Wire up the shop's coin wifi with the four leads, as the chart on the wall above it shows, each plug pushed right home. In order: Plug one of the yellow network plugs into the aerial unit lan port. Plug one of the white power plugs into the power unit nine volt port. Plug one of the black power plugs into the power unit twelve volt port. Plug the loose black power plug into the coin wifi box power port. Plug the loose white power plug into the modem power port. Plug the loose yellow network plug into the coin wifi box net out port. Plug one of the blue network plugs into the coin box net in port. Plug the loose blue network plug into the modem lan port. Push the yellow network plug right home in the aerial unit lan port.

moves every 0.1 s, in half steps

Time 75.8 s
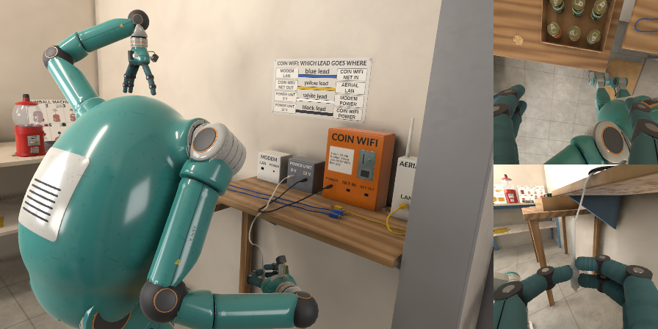C513 R517625477469514594595498532003t500488630i512507631m488510631e462605408 L403510579500600500579500438126t500575645i512426647m488426647e340488563

R510382479e501480468
R511380487502500502500
R511384493504500502500
R511384495504496502500
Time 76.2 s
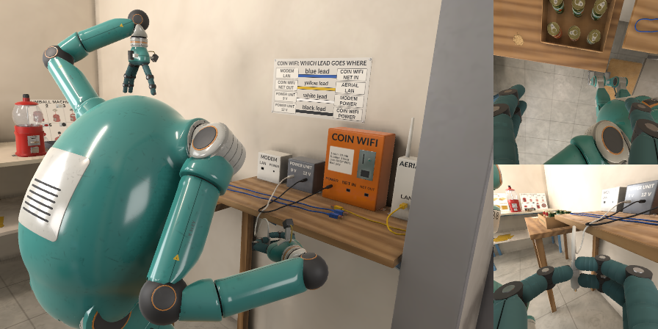C513 R519599474469513594595498532003t500488630i512507631m488510631e464601400 L403510579500600500579500438126t500575645i512426647m488426647e340488563

R512384497502490502500
R515386512502474502500e613490464
R515394528502454500500e665494481
R515416550495444493500
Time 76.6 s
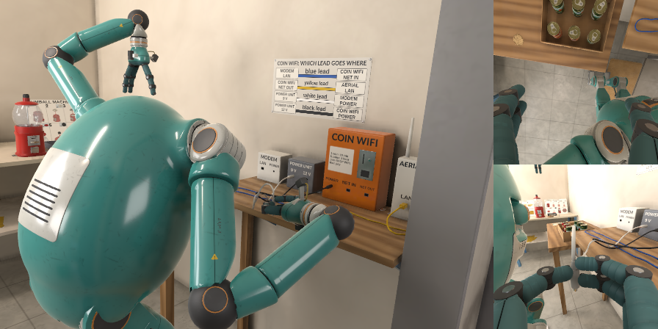C513 R521575478446515583584498555003t500488630i512507631m488510631e488597393 L403510579500600500579500438126t500575645i512426647m488426647e340489563

R512440572483442486500
R507464581480444480500
R504484579481446474500
R500494576481446470500
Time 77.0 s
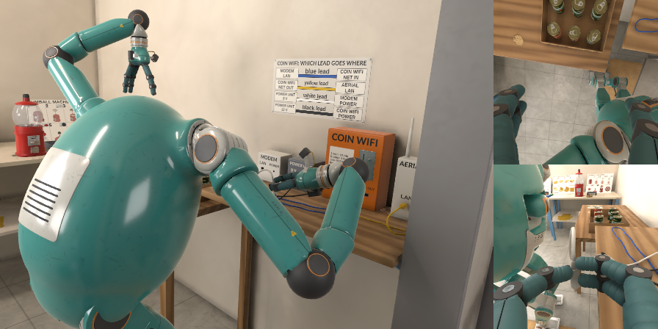C513 R521569494421537549552498585003t500488630i512507631m488510631e533587405 L403510579500600500579500438126t500575645i512426647m488426647e340489563

R500498574483448468500
R500502570488452464500
R497502566492454465500e587420612
R495502562494456465500e568426614
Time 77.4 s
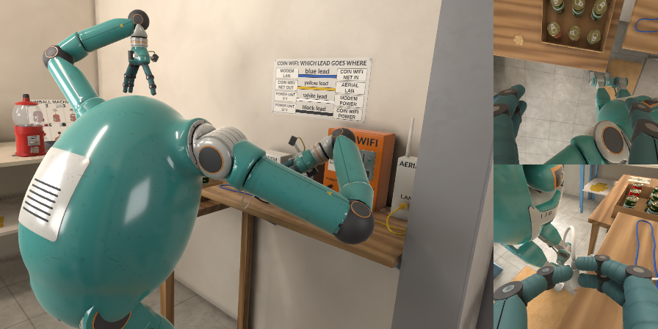C513 R521570508422561515516498599003t500488630i512507631m488510631e558570430 L403510579500600500579500438126t500575645i512426647m488426647e340488563

R498502560498458464500e545450624
R495502562502456462500e528464634
R493500570504452458500e520450635
R493502570509452457500e513430618
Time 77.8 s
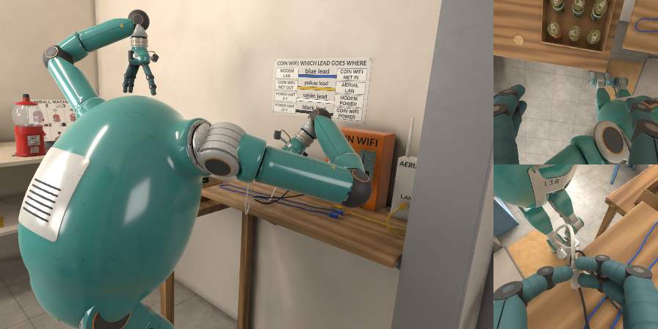C513 R520571522443581491481497598003t500488630i512507631m488510631e565560458 L403510579500600500579500438126t500575645i512426647m488426647e340488563

R493502566512454459500e506424597
R493504566516456462500e499424582
R495504570520456462500e492426578
R494504576524456462500e484430573
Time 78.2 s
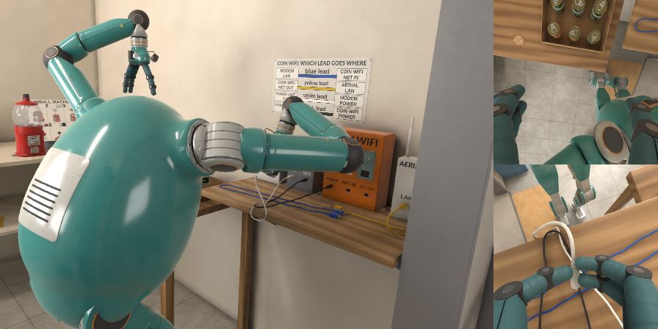C513 R520572537473596488448496585003t500488630i512507631m488510631e565543478 L403510579500600500579500438126t500575645i512426647m488426647e340488563

R493506582528456463500e481430564
R492508592530464465500e478438558
R493510602532476467500e471464561
R496512612524486478500e464490569
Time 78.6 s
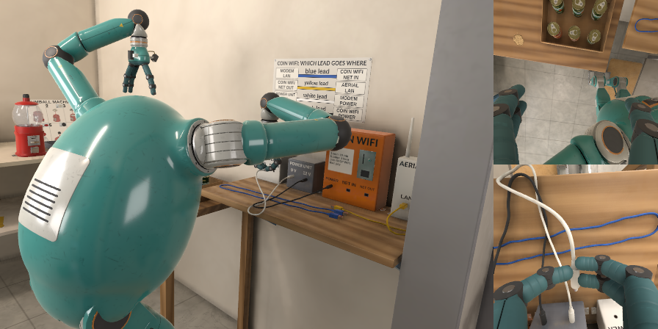C513 R519574558500600505428496569003t500488630i512507631m488510631e560531492 L403510579500600500579500438126t500575645i512426647m488426647e340488563

R499516619511496491500
R504522613
R505528599
R510534577
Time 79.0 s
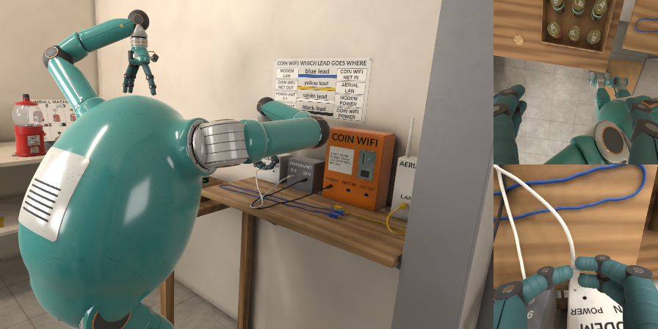C513 R520579582502600507427497568003t500488630i512507631m488510631e549533508 L403510579500600500579500438126t500575645i512426647m488426647e340488563

R513536552
R513532532
R510524517
R505514509
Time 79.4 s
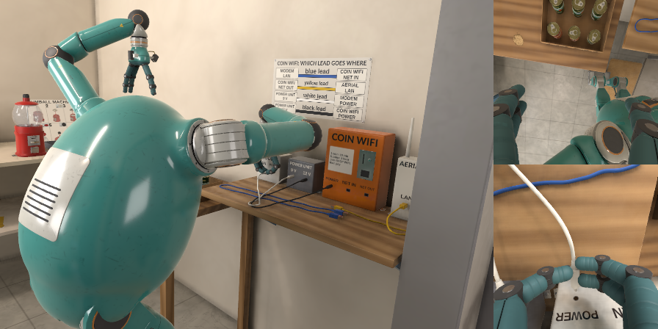C513 R523585588502600507427496569003t500488630i512507631m488510631e545536513 L403510579500600500579500438126t500575645i512426647m488426647e340488563

R502506504502500500500
hold
hold
hold
R504500500
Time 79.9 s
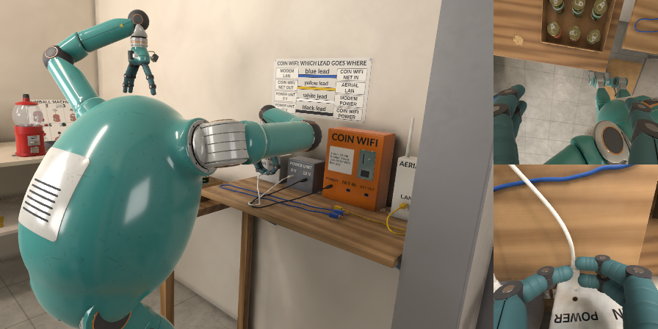C513 R523585588502600508427496568003t500488630i512507631m488510631e545536513 L403510579500600500579500438126t500575645i512426647m488426647e340488563

R506500503
R507500507500502502500
R507498507
R507498507
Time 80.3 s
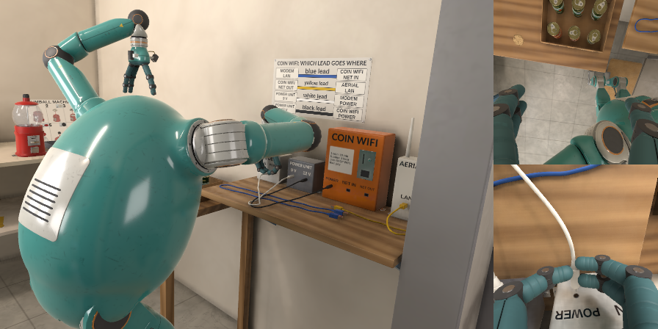C513 R524585589501600508428495569003t500488630i512507631m488510631e544536513 L403510579500600500579500438126t500575645i512426647m488426647e340488563

R507500507
R507500509
R507500509
R509500509
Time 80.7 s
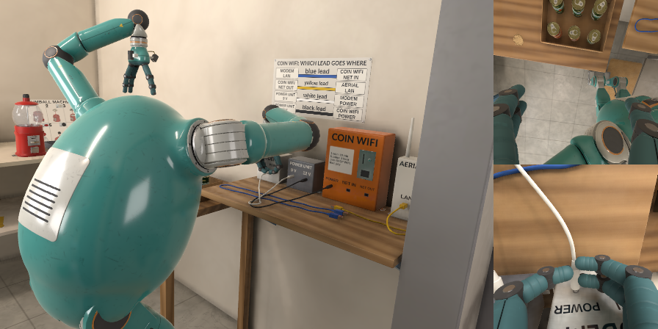C513 R525585591501600508428495569003t500489630i512507631m488510631e543536514 L403510579500600500579500438126t500575645i512426647m488426647e340488563

R511500509
R513500509
R515500510
R517500512
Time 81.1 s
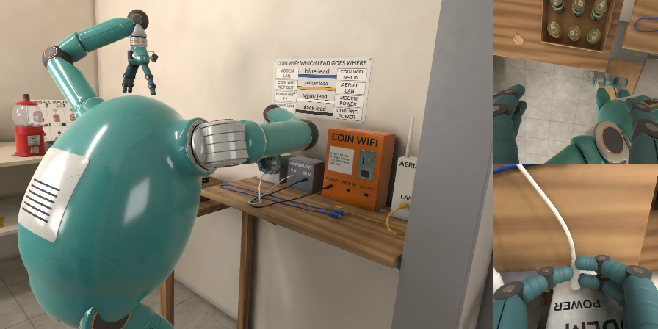C513 R526585591501600508427495569003t500489630i512507631m488510631e543536515 L403510579500600500579500438126t500575645i512426647m488426647e340488563

R517500510
R519500510500502498500
R523502513
R525502515
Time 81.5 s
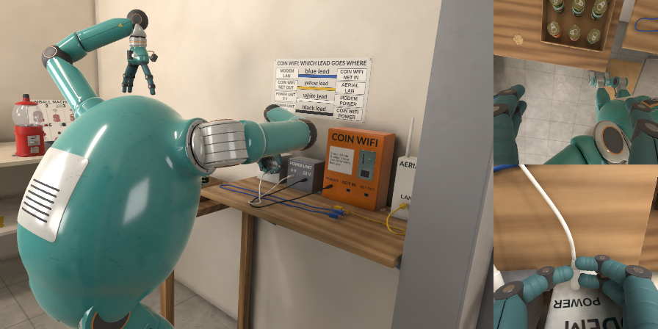C513 R527585592500600507427496568003t500489630i512507631m488510631e542536516 L403510578500600500579500438126t500575645i512426647m488426647e340488563

R528502517
R528502517
hold
hold
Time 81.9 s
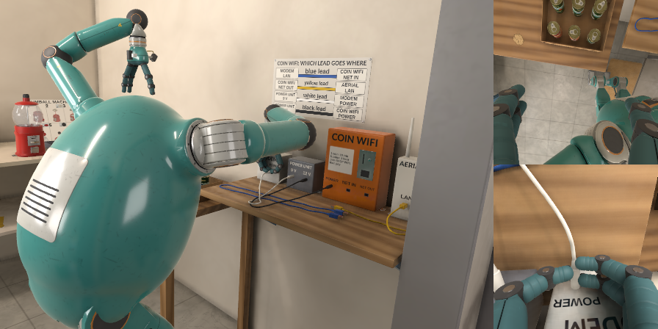C513 R527585592500600507427496568003t500489630i512508631m488510631e542536516 L402510578500600500579500438126t500575645i512426647m488426647e340488563

R513502507t500524480m500477485
R502500500t500517487i500488490m500485490
R500500498t500502495i500502497m500500497
Rt500492499i500512499m500509499
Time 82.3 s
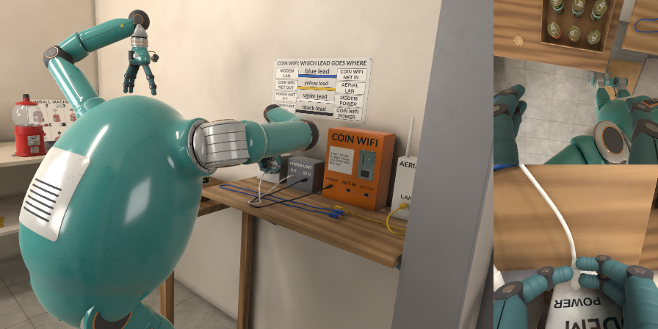C513 R527585592501600508428496569005t500488629i512509630m488511630e543536515 L403510579500600500579500438126t500575645i512426647m488426647e340488563

Rt500489500i500513500m500511499
R500496500t500488501i500512501m500511500
R496488498t500495501i500505501m500505501
R491476491500496500500e504482496
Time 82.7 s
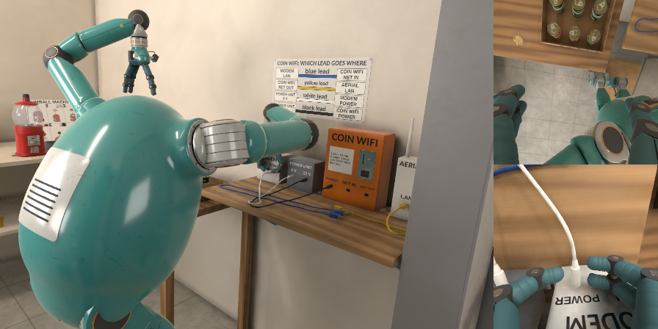C513 R526584592501600508428496569026t500478629i512521630m488521630e543536515 L403510579500600500579500438126t500575645i512426647m488426647e340488563

R473468471500484500500e516480486
R461470448502468500500t500501500m500499500e532486467
R488482422502454500500
R528494404502446500500
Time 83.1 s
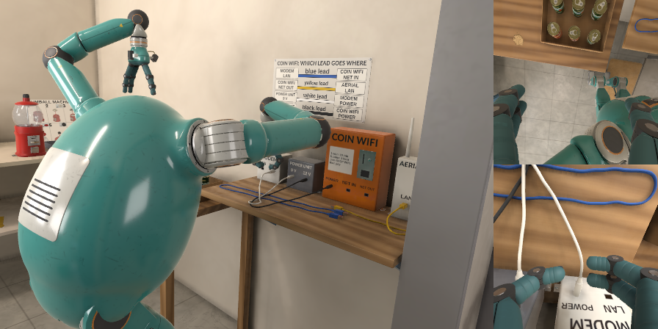C513 R523578578500600509412495547025t500479629i512520631m488520631e550533507 L403510579500600500579500438126t500575645i512426647m488426647e340489563

R561502404502442500500
R580502412502442500500
R587502417502442500500
R589502417502440500500e539496396
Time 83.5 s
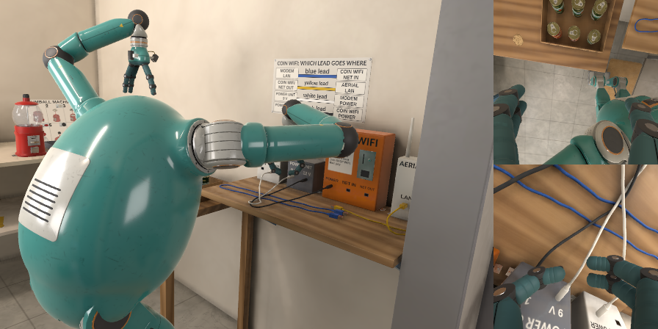C513 R540578559496599511400495505024t500479629i512520631m488520631e563534485 L403510579500600500579500438126t500575645i512426647m488426647e340489563

R587502417502440500500e529490402
R587502417502442500500e520492404
R587502419502442500500e514494411
R587504421502442502500e507492416
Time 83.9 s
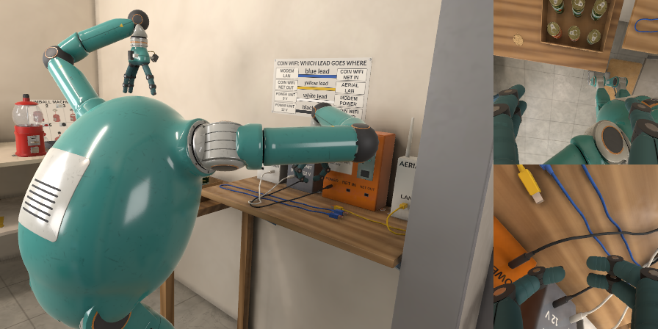C513 R559579541491599509408495461024t500479629i512520631m488520631e568533464 L403510579500600500579500438126t500575645i512426647m488426647e340489563

R583506424502446502500
R574506431504450500500
R556512446502464500500
R545508459500478500500
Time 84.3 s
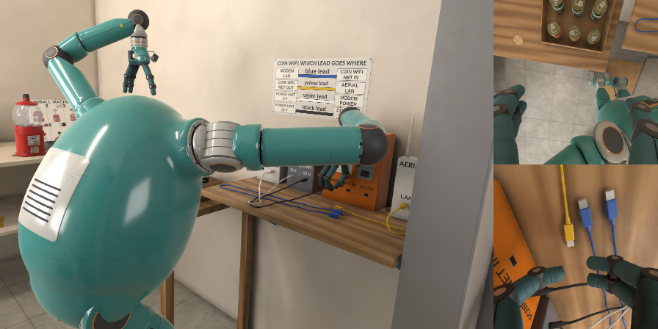C513 R574580527487599508424495435024t500479629i512520631m488520631e568531450 L403510579500600500579500438126t500575645i512426647m488426647e340489563

R531508471
R518506484
R509502493
R502500498
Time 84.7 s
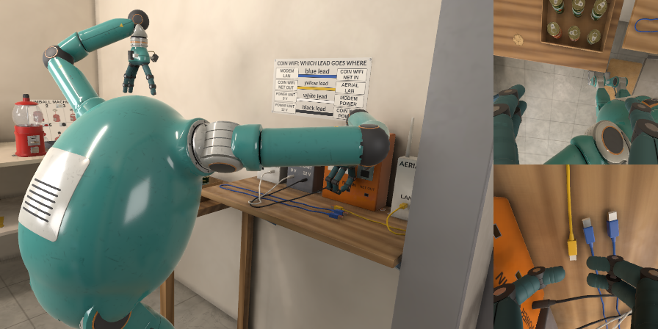C513 R577581524487599507426495433024t500479629i512520631m488520631e568531447 L403510579500600500579500438126t500575645i512426647m488426647e340489563

R500500500
R500500500500498500500
hold
R500500500500500500500
R498502502
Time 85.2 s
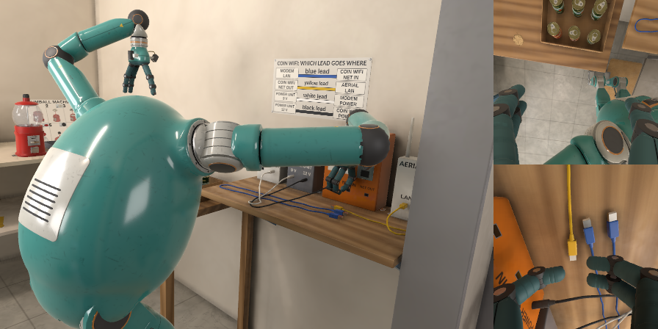C513 R577581523487599507426495432024t500479629i512520631m488520631e568531447 L403510579500600500579500438126t500575645i512426647m488426647e340488563

R495510506
R491522513
R484536518
R480548522500500498500
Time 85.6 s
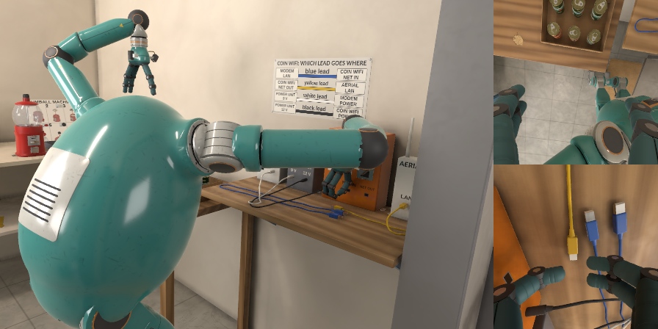C513 R575587527487599507426495432024t500479629i512520631m488520631e568533449 L403510579500600500579500438126t500575645i512426647m488426647e340488563

R484550518
R491542511e501512508
R495530506
R500518500
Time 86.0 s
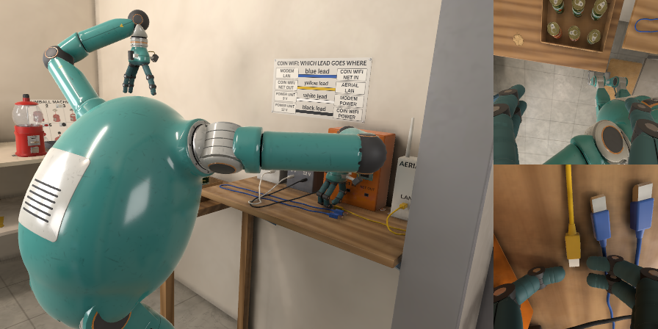C513 R573595529488599507426496432024t500479629i512520631m488520631e568537451 L403510579500600500579500438126t500575645i512426647m488426647e340489563

R507508493
R514502485
R518500482
R518500478i500499500
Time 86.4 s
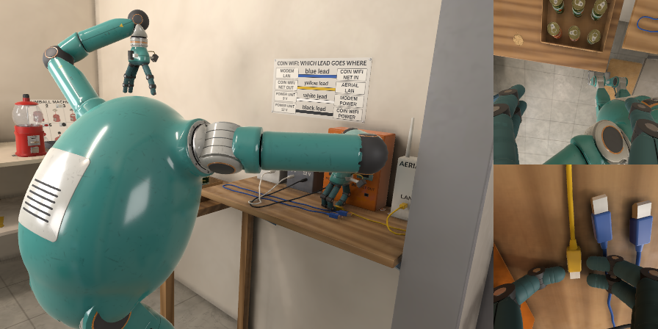C513 R576596526488599507426496432024t500479629i512520631m488520631e568536449 L403510579500600500579500438126t500575645i512426647m488426647e340489563

R521502476
R521502476
R514502485
hold
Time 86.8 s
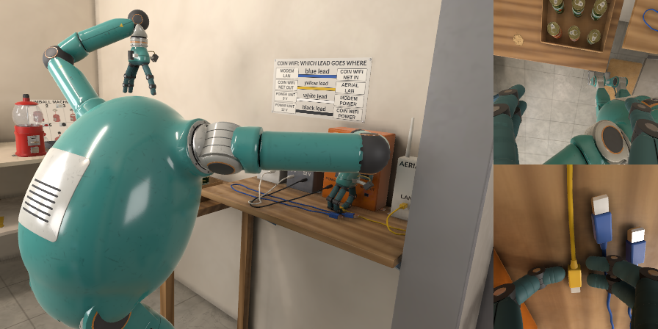C513 R579596522488599507426496432024t500479629i512520630m488520631e568535445 L403510579500600500579500438126t500575645i512426647m488426647e340489563

hold
hold
R500502500t500505500i500495500m500495500
R502504498
Rm500495500
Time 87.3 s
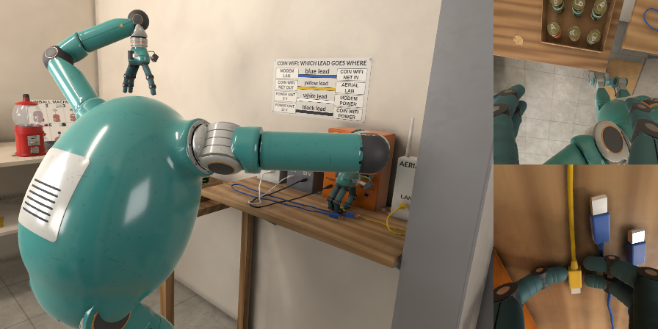C513 R579596522488599507426496432016t500483629i512516630m488517631e568535445 L403510579500600500579500438126t500575645i512426647m488426647e340489563

Rt500503500i500496500m500495500
Ri500496501m500495500
Rt500503500i500496501m500495500
Rt500498500i500496501m500500499
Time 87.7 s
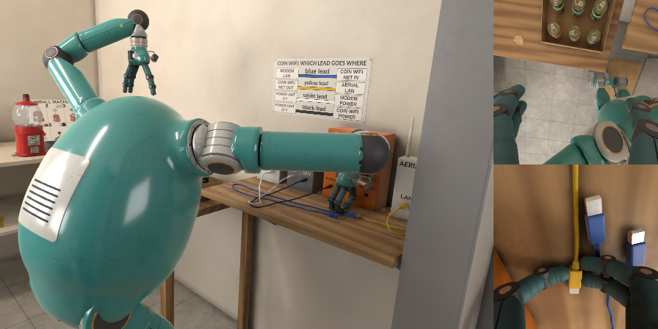C513 R579596522488599507426496432011t500485630i512512630m488513631e568535445 L403510579500600500579500438126t500575645i512426647m488426647e340489563

Ri500495500m500501499
Ri500495500
Ri500495500
R500498500500504500500t500506498i500498499m500496499
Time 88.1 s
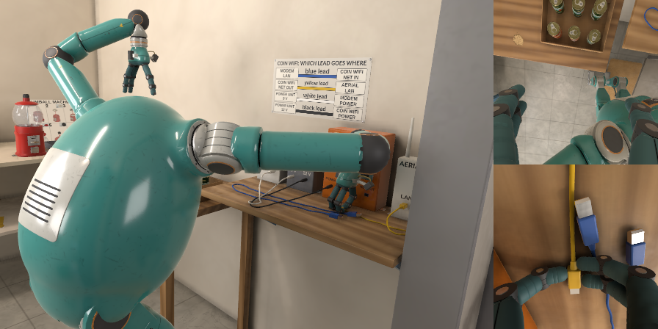C513 R579596521488599507426496433012t500482629i512509630m488514630e568535445 L403510579500600500579500438126t500575645i512426647m488426647e340489563

R500492500500510500500t500516492i500491494m500488494
R500490502502520500500t500523485i500485489m500482490
R498488500502530500500t500518488i500486491m500485492
R498486500500544500500t500518488
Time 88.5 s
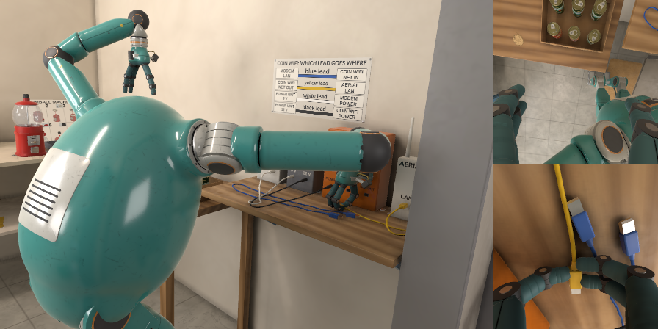C513 R579594522490599510415496448007t500486629i512508629m488512630e568534444 L403510579500600500579500438126t500575645i512426647m488426647e340489563

R500484500500554500500i500486492m500484492
R500484498500560500500t500519487m500484491
R500484498500564500500t500520486i500485491m500483491e497480488
R502482498500566500500
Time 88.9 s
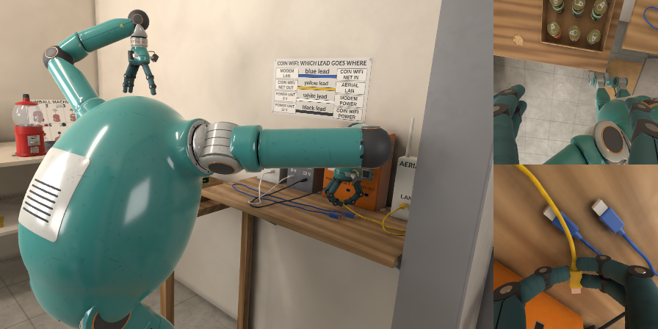C513 R579590521495599514400497491007t500486630i512508630m488512630e567531441 L403510579500600500579500438126t500575645i512426647m488426647e340489563

R502482496500566500500t500521485i500484490m500482490
R503484494500566500500
R505484492500566500500t500522484i500483490m500481489
R507486493500566500500t500522483i500483489
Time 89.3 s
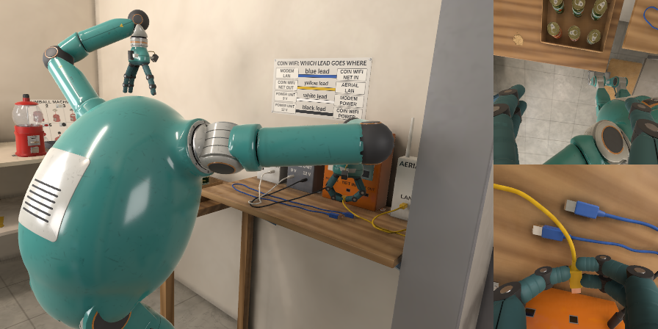C513 R581587520502599515408496540007t500486630i512508630m488512630e566528438 L403510579500600500579500438126t500575645i512426647m488426647e340489563

R511488489500562500500i500482489m500480488
R524490482500552500500t500523482i500482488
R536492480500536500500
R545498497500520500500t500524481i500481487m500479487
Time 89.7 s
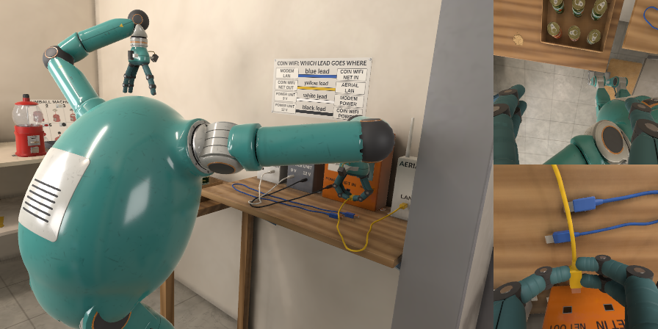C513 R587585517507599514427496568007t500486630i512508630m488512630e565527436 L403510579500600500579500438126t500575645i512426647m488426647e340489563

R545504515
R532508520t500525480i500480487m500478486
R518506516
R507502509
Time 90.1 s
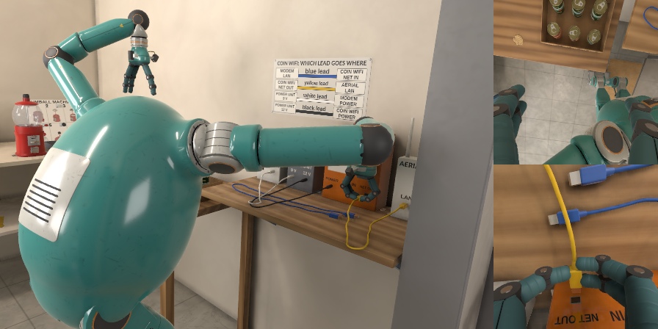C513 R593586520507599513428496569007t500486630i512508630m488512631e567530441 L403510579500600500579500438126t500575645i512426647m488426647e340489563

hold
hold
R500500500
R504498502
R508496505498500498500
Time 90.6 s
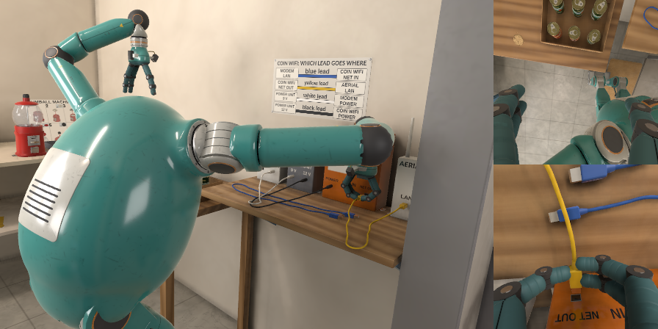C513 R593586521508599513428496569007t500486630i512508630m488512631e567530441 L403510579500600500579500438126t500575645i512426647m488426647e340489563

R507496507496498498500
R509498507e502496514
R509498507
R507498507
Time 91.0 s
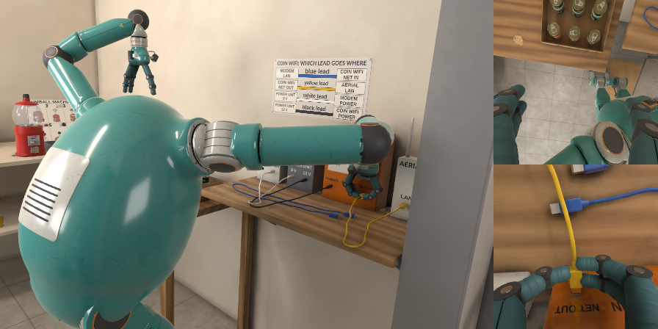C513 R595585522508599512427498568007t500486630i512508630m488512631e567530444 L403510579500600500579500438126t500575645i512426647m488426647e340488563

R506502505
R505500507
R507498507
R507498509
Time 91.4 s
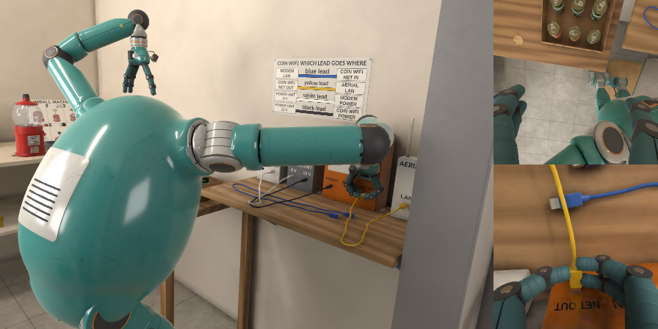C513 R596585523508599512427498568007t500486630i512508630m488512631e568530446 L403510579500600500579500438126t500575645i512426647m488426647e340488563

R507498509
R509498511500500498500
R511498513
R511498513
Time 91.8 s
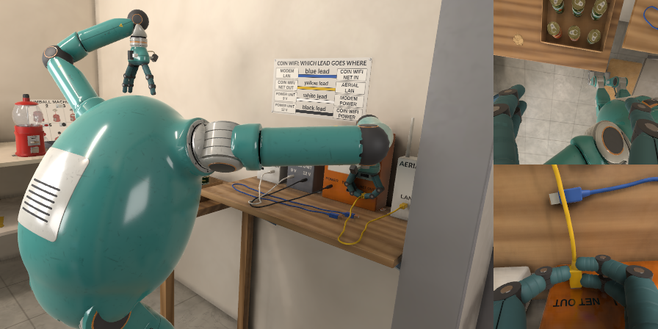C513 R597585524509599511427499568007t500486630i512508630m488512631e568531447 L403510579500600500579500438126t500575645i512426647m488426647e340488563

R511496513
R511496513502500498500
R514496518
R516494520
